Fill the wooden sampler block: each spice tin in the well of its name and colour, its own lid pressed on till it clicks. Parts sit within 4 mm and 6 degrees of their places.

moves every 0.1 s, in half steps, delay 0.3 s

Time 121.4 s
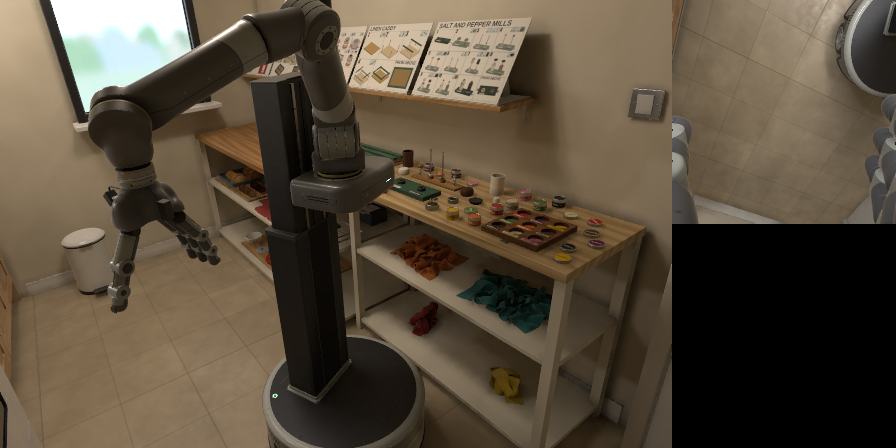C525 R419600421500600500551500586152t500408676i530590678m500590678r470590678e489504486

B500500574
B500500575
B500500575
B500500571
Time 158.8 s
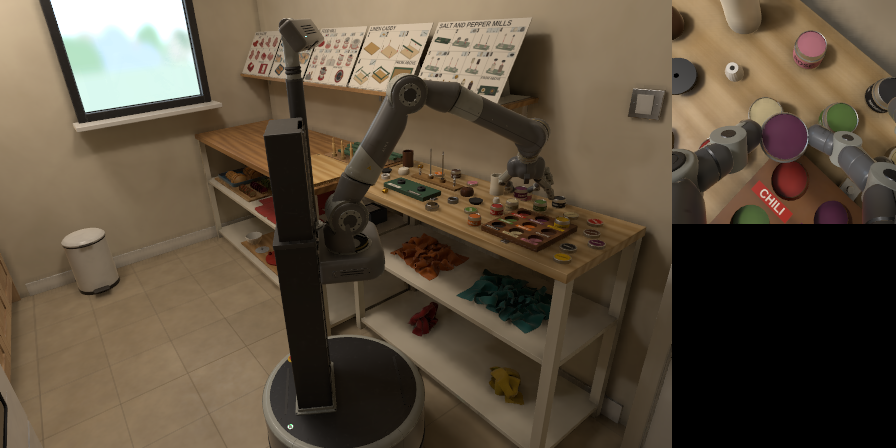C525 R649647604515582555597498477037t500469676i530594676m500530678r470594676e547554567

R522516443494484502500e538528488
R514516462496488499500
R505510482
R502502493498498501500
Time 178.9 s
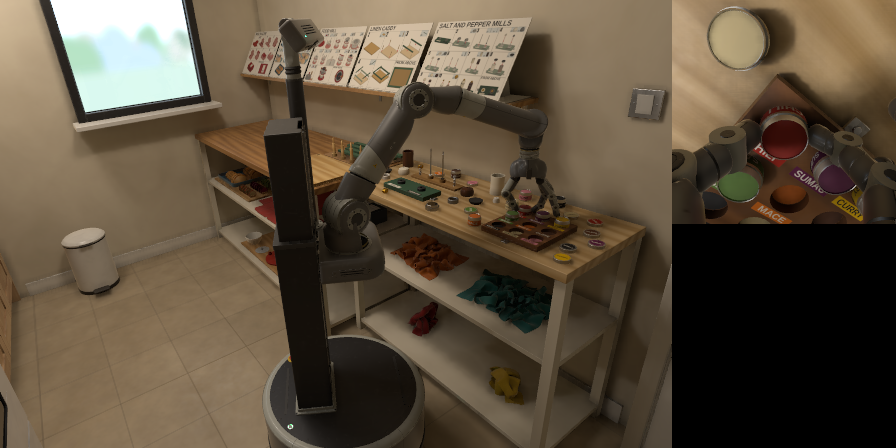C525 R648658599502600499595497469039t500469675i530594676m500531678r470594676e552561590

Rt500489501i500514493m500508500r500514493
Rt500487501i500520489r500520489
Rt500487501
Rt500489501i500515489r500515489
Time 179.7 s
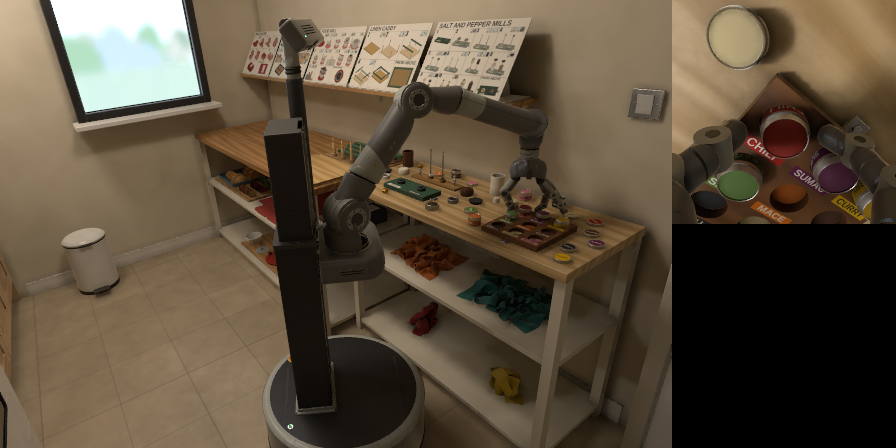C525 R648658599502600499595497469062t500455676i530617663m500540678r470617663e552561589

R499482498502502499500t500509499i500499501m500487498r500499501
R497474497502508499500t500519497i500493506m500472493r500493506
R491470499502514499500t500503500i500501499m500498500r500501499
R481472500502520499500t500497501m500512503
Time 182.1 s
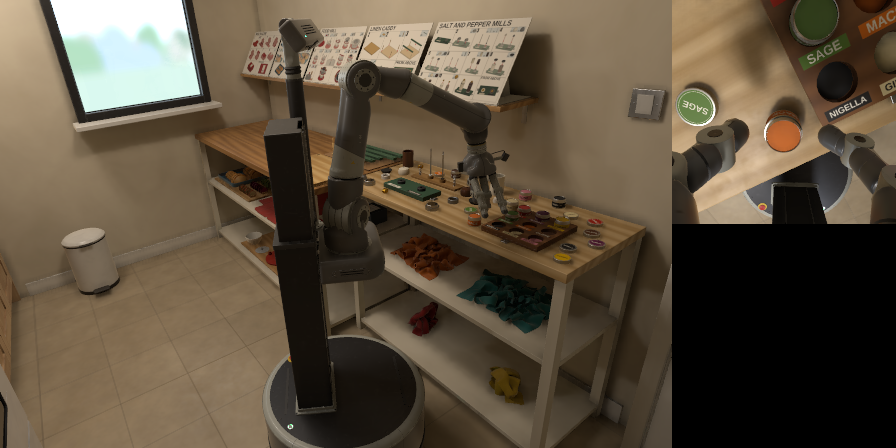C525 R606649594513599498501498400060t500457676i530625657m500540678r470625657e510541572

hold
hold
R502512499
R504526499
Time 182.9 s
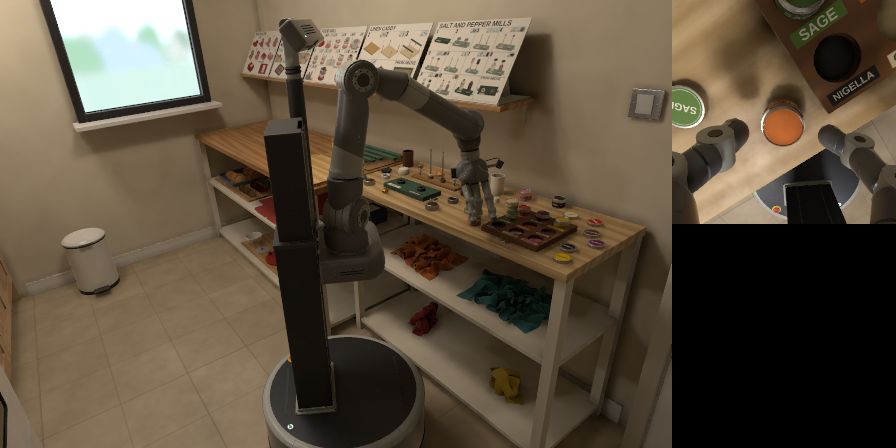C525 R604655594513599496494497400060t500457676i530625657m500540678r470625657e510540572

R500510500
hold
hold
hold
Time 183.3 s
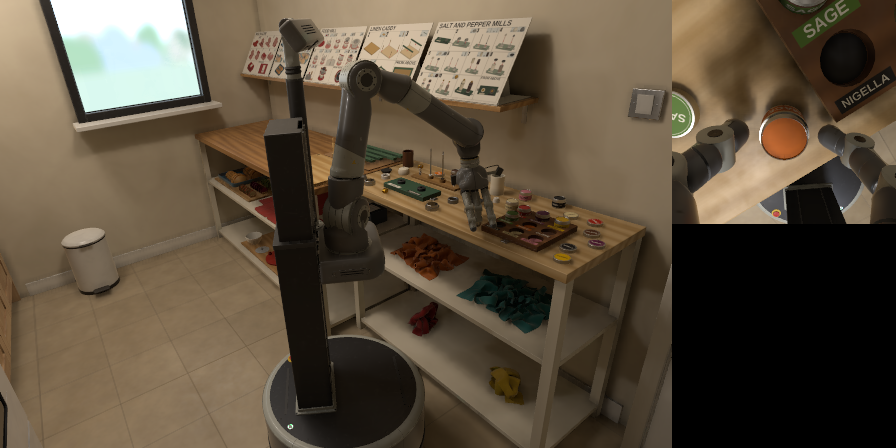C525 R604660594513599496494497400060t500457676i530625657m500540678r470625657e513541575

Rt500509500m500492500
Rt500512500m500488500
Rt500501500m500499500
Rt500512497i500497503m500483496r500497503
Rt500504500i500500501m500496500r500501500
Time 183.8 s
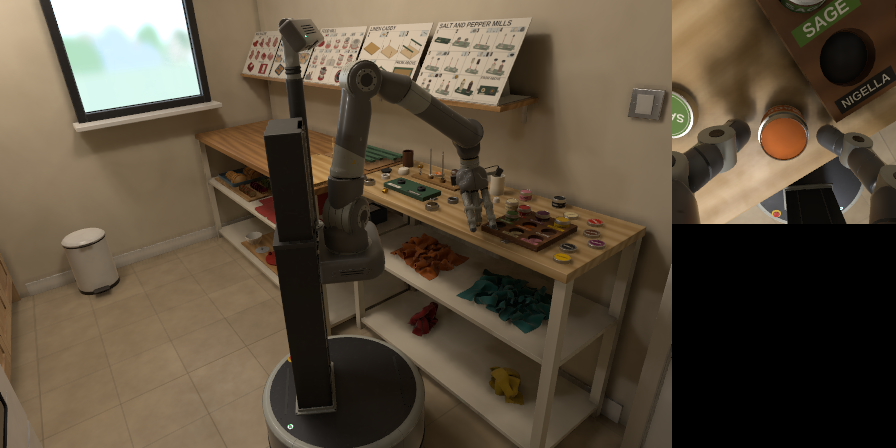C525 R604660594513599496494497400053t500461676i530625657m500537678r470625657e513541575

Rt500513497i500498502m500483496r500498502
Rt500525491i500495504m500465485r500495504
Rt500533486i500492507m500453475r500491507
R500496500t500528489i500492506m500458480r500492506
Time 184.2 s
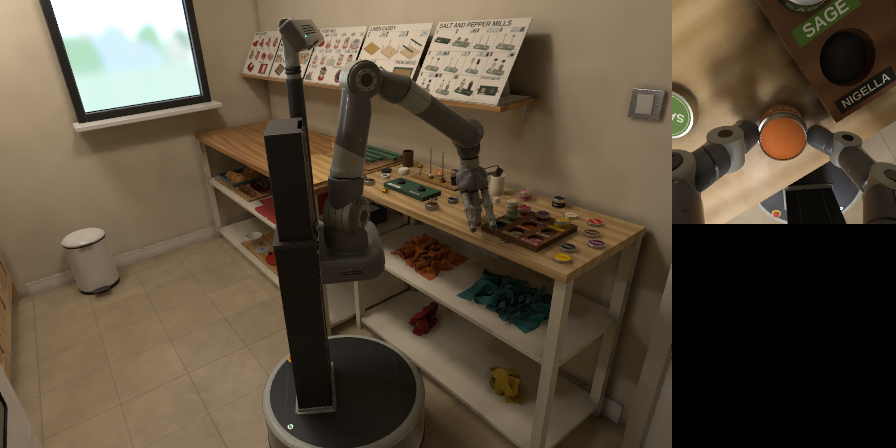C525 R604660594513599496494497400040t500467676i530624657m500530678r470625657e513541575

R500488500t500527490i500494504m500460482r500495504
R502476499t500525491i500495504m500463484r500498501
R504466499t500524492i500493505m500464485
R515458493501500502500t500523492i500493505m500465486r500499500
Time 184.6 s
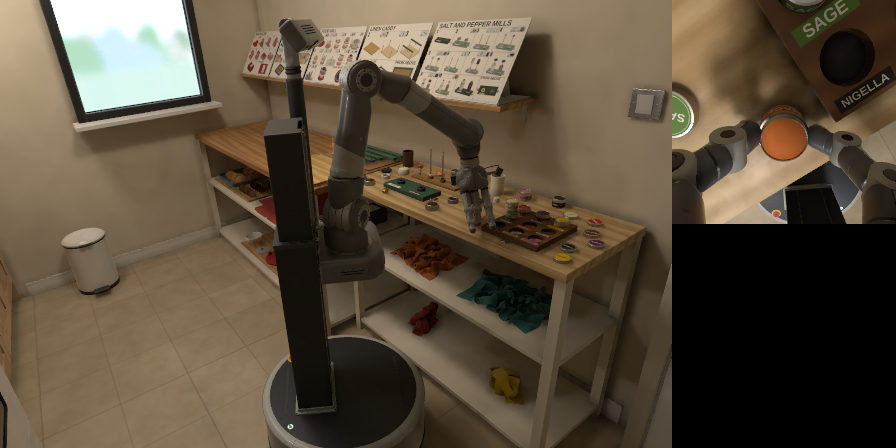C525 R604660594513599496494497400036t500469675i530613666m500529677r470610669e512541575

R528454487499500504500t500522493i500497502m500466487r500495503
R548458479500500506500i500501499m500467487r500493504
R567470471500500506500r500493504e548516546
R579482465500500506500t500521493m500468487
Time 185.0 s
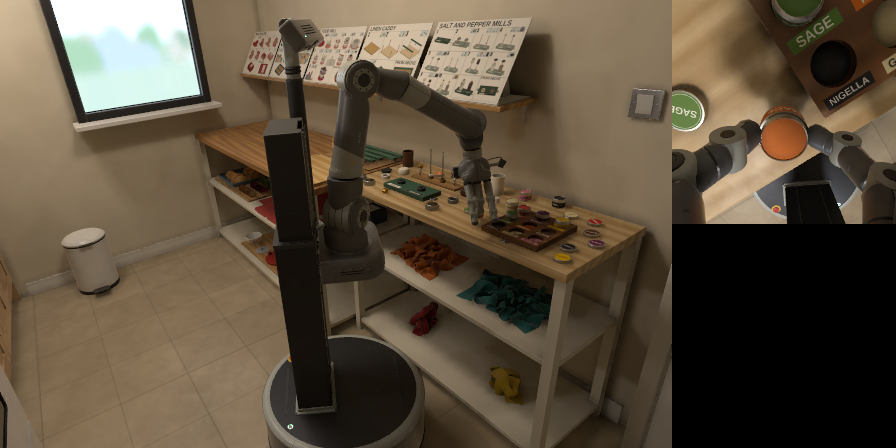C525 R607650592512599496494497400037t500469675i530606672m500529677r470608670e512541573

R583492464500500508500m500468488r500496502
R585500462502500506500
R585506462502500506500
R576510467499500504500r500497501
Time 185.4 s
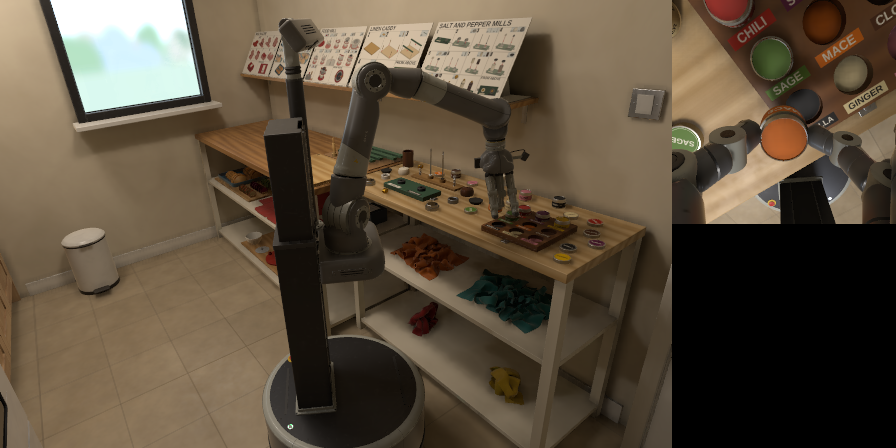C525 R623646585506600496495497400037t500469675i530603673m500529677r470601674e525546583

R565518472499500504500
R546522480t500520494m500469488r500497501
R527526486r500498501
R511520495
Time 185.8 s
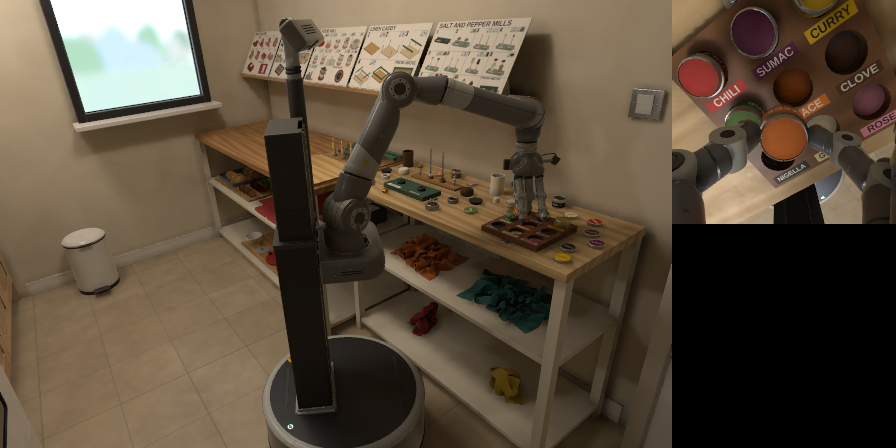C525 R640648578500600497495497400037t500469675i530603673m500529677r470597675e544556588

R502510499
R500502500500500500500
hold
hold
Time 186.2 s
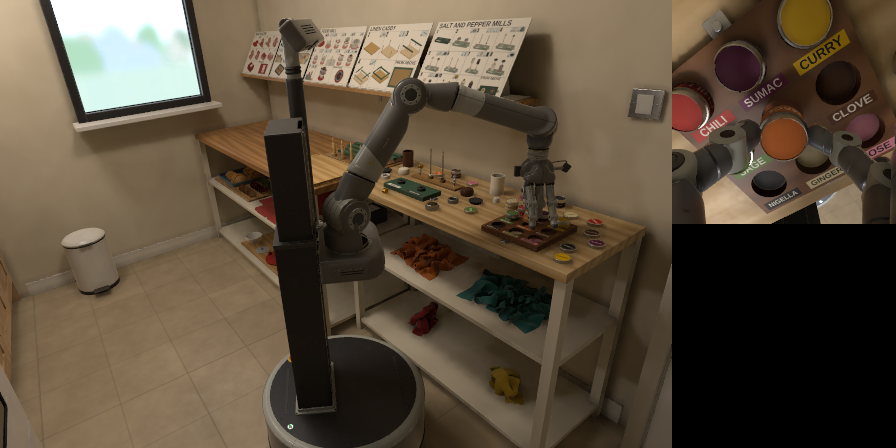C525 R644653576501600497495497400037t500469675i530603673m500529677r470595676e548559588

R500506500
R500512500
R500512500
R499508498
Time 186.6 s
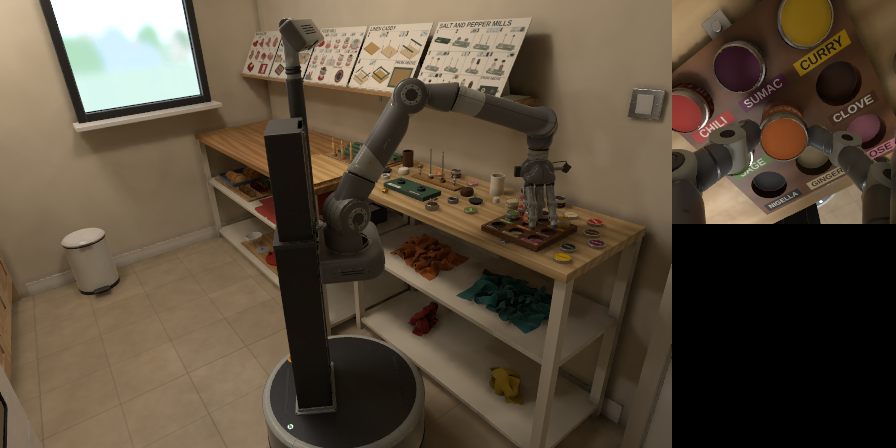C525 R644653576500600497495497400037t500469675i530603673m500529677r470595676e549559589

R501506498
R502506499
R502504501
R502504499499500498500
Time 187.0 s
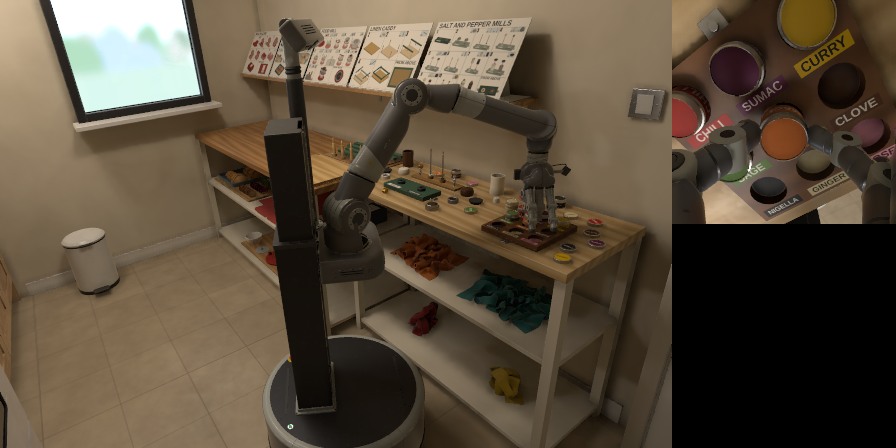C525 R644655576500600497495497400037t500469675i530603673m500529677r470595676e549559589

R498508499500500492500
R494510502500502487500
R492510502499500484500
R492510502500500485500
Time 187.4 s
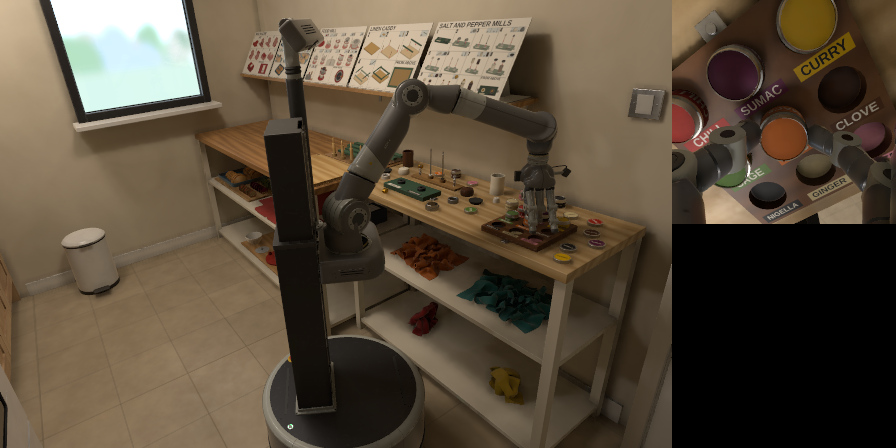C525 R644657576503600497495497400037t500469675i530603673m500529677r470595676e548559589

R496506501500500492500
hold
hold
Rt500515496i500503498m500476492
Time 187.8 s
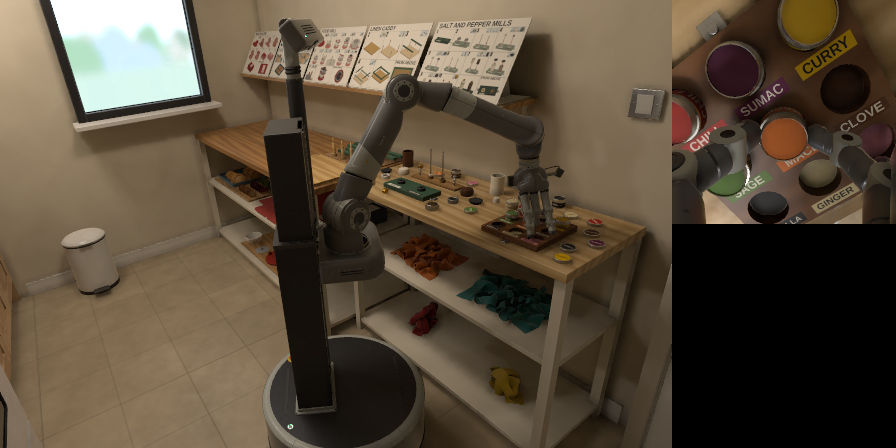C525 R643658576512599497494498400037t500469675i530603673m500529677r470595676e543555588

Rt500505499i500501499m500492498
Rt500499500i500501500m500501500
Rt500498500m500502500
Rt500496500m500502500
Rt500495500m500502499
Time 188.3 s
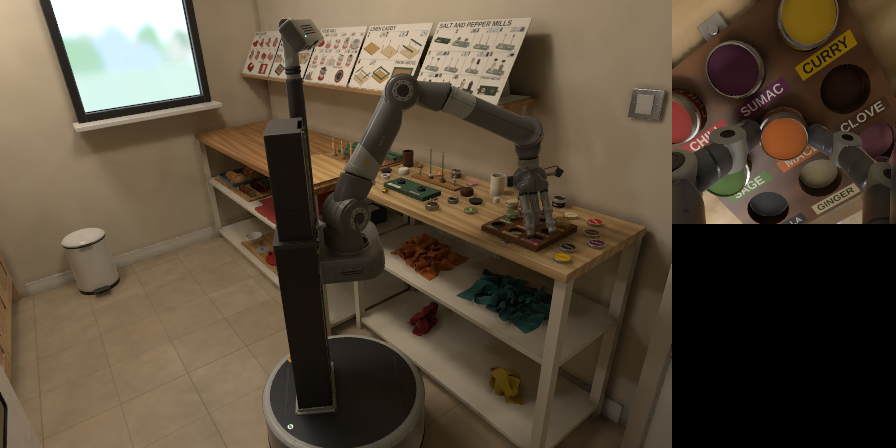C525 R643658576512599497494498400038t500469675i530601674m500530678r470595676e542555588

Rt500488501i500511493m500508500r500514492
Rt500486501i500513491r500519489
Rt500486501i500515489r500520488
Rt500488501m500502500r500517488
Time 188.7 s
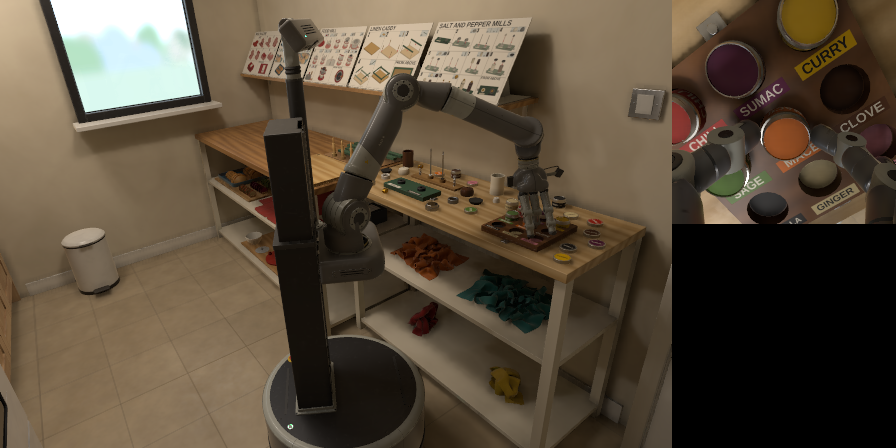C525 R643658576512599497494498400043t500467675i530604673m500534677r470595676e543555588

Rt500490501i500509493r500511491
R499502502r500507494
R499500502i500504496
R500494500t500497501i500504496r500502498
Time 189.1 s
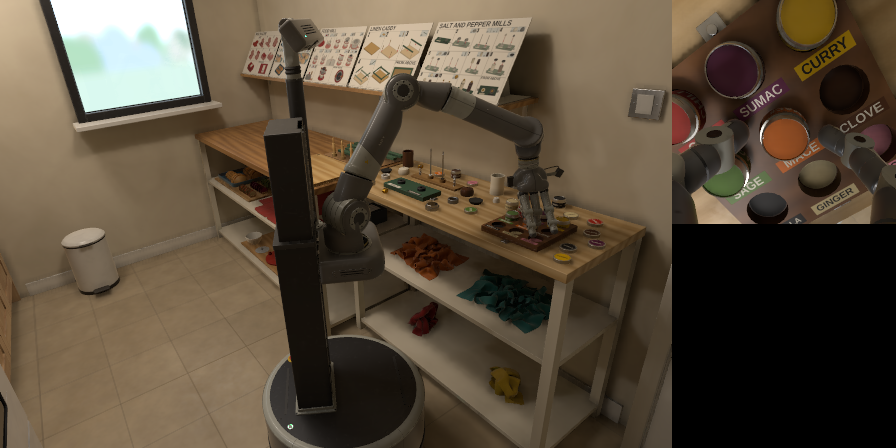C525 R643658576513599497494498400061t500456675i530619662m500540678r470619662e542555588

R499482502i500505496
R497470509499498498500t500504500
R491462519499498496500t500506500
R483466541500498494500t500506499i500501499
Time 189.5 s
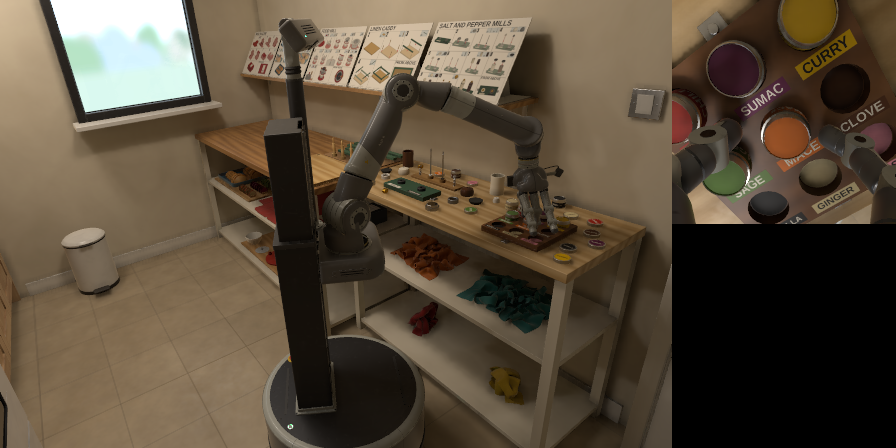C525 R643658576512599497494497400066t500451676i530620661m500540678r470624658e542555588

R475472562500498492500t500504500
R469484583498498488500
R469494597498496486500
R489498600500494485500
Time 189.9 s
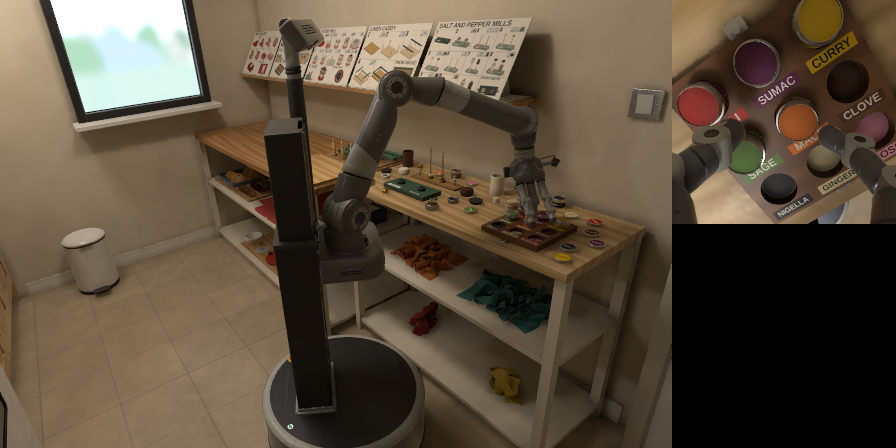C525 R640650583516599497496498400062t500455676i530625657m500540678r470624657e534550588

R518500593502494485500
R557502570502494485500
R585502547499494484500
R601502528501494483500
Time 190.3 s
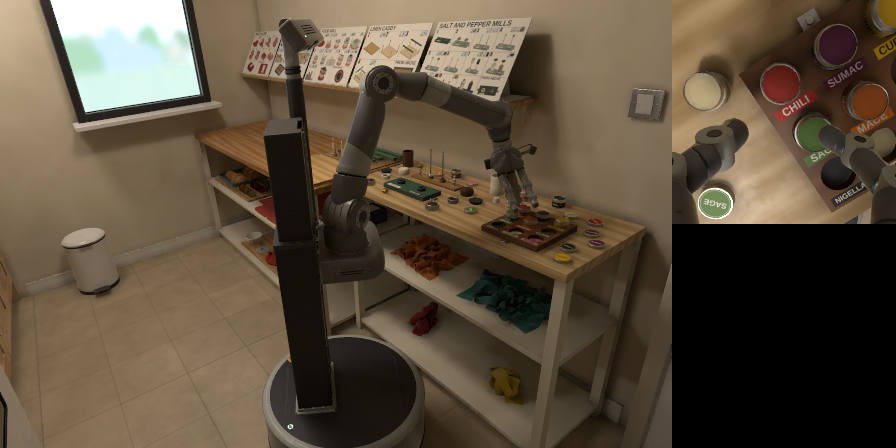C525 R637648604527596497499497400060t500457676i530625657m500540678r470624657e526549592

R604500519503496482500
R605500514501496483500
R605502514502494485500
R594504513502494487500
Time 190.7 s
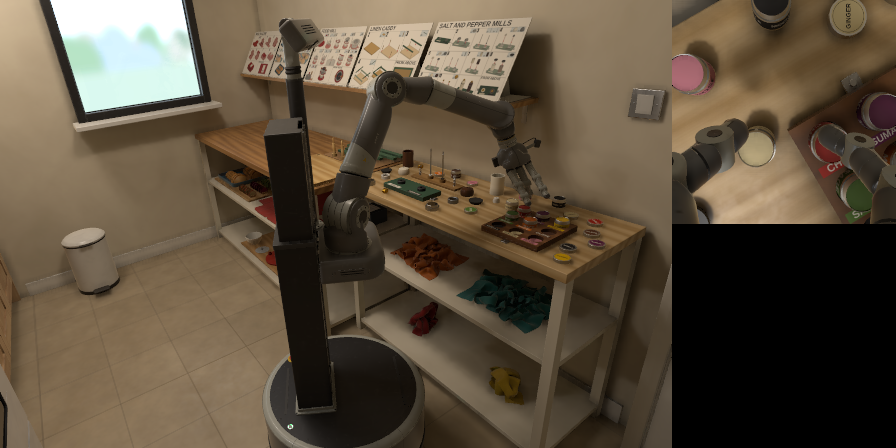C525 R653648614537593498502497400060t500457676i530625657m500540678r470624657e534555599

R580508507501496489500
R557512503501498491500
R538516501502500493500
R518508499
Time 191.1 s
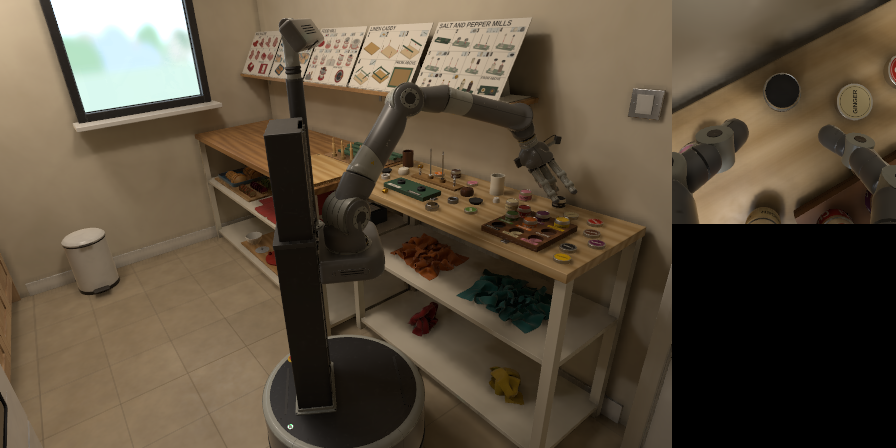C525 R677649618547588500506497400060t500457676i530625657m500540678r470624657e551567603

R506502498
hold
hold
R499512498
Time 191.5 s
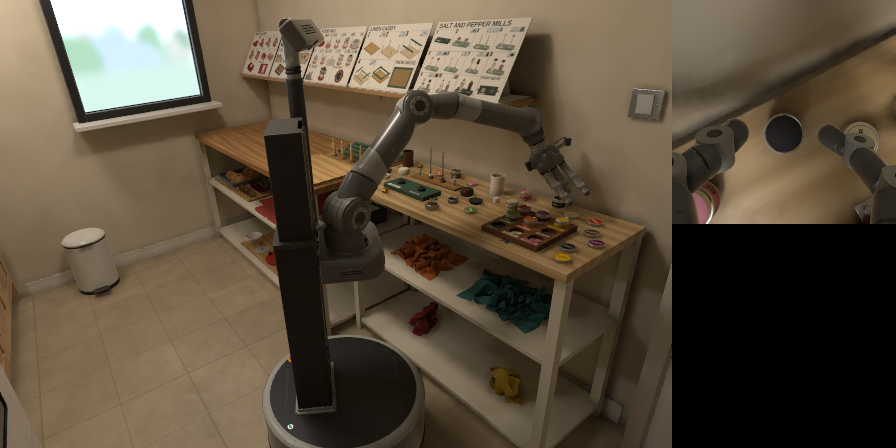C525 R684651619550587501506497400060t500457676i530625657m500540678r470624657e554570603

R501526498
R501534498
R500534500
R500526500
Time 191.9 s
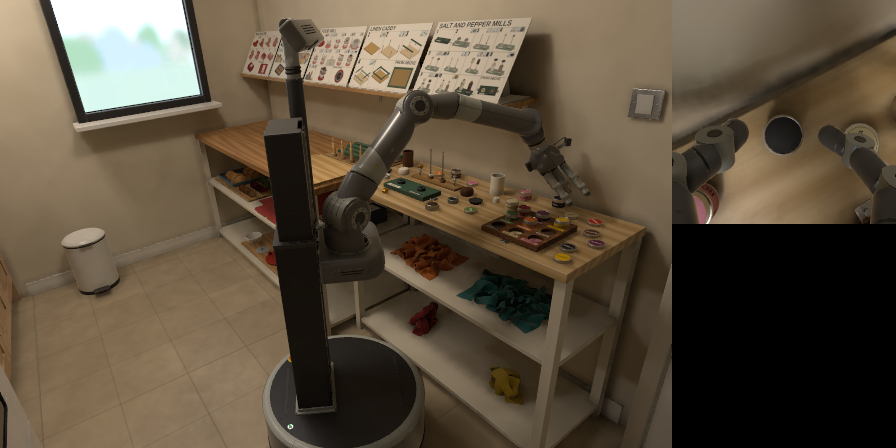C525 R684652618550587501506498400060t500457676i530625657m500540678r470624657e554570603

R500518500
R499510498
hold
hold
